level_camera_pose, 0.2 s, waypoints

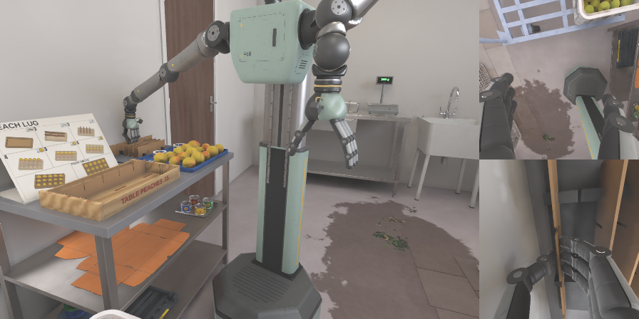R -651 360 1625, -10 99 4, 94 11 -33, 0, tips 0 -8 144, 23 8 146, 0 8 146, -23 8 146. L 199 166 644, 0 100 0, -81 0 58, 126, tips 0 76 145, 23 -74 147, 0 -74 147, -23 -74 147. Base. Camera 421, 1 27 96, 100 -2 0
R337590656490599504594511467000t500500500i500500500m500500500r500500500 L550541411500600500419500558126t500500500i500500500m500500500r500500500 B500500500

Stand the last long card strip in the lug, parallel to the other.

R337585656490599504594511467000t500522487i500487494m500489494r500489495
